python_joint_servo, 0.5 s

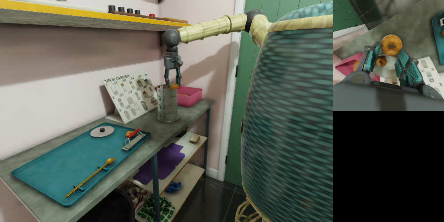R joints 147 62 38 123 -79 -85 99, 593 -385 256, 6 -18 -98, 76 64 -7, 48. Torso joints 609. Base. Camera 193 504 471, 42 -83 -37, -90 -44 -3
arm.servo_j([2.567, 1.084, 0.666, 2.155, -1.378, -1.477, 1.722])
arm.gripper.move(0.048)
torso.move(0.609)
base.move(0.000, 0.000, 0.000)

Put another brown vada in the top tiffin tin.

arm.servo_j([2.511, 1.015, 0.634, 1.941, -1.316, -1.498, 1.906])
arm.gripper.move(0.045)
